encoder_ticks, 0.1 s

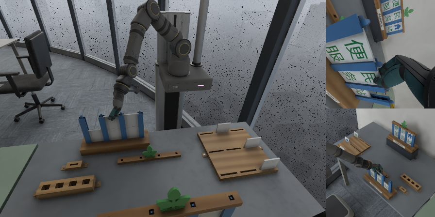R joints 78 40 34 108 -6 -10 -62, 436 -382 169, 8 -51 -86, 100 -1 10, 2, tips 12 29 104, 18 43 106, 3 45 105. Torso joints 586. Base. Camera 1049 -266 625, -81 14 -57, 16 99 2
2937,2505,2431,3276,1974,1930,1340,2,12,29,104,18,43,106,3,45,105,586,0,0,2048

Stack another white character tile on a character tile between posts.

2937,2502,2432,3278,1976,1931,1341,2,12,28,104,18,45,106,3,46,105,586,0,0,2048
